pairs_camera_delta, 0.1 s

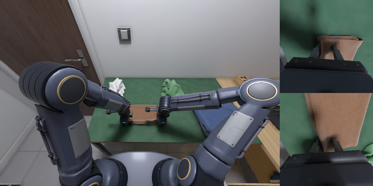R 130 179 699, 0 54 84, 1 -84 54, 42. L -90 179 700, 0 55 84, 1 -84 55, 43. Base. Head 0 49. Camera 1461, 0 -66 -75

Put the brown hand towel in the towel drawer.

R: position x=+0 y=+0 z=+2 rotation rx=-0.1 ry=+0.0 rz=+0.0 grip=-6 | L: position x=-1 y=-1 z=+3 rotation rx=+0.0 ry=-0.4 rz=-0.4 grip=-6 | base forward=+0 left=+0 turn_left=+0.0
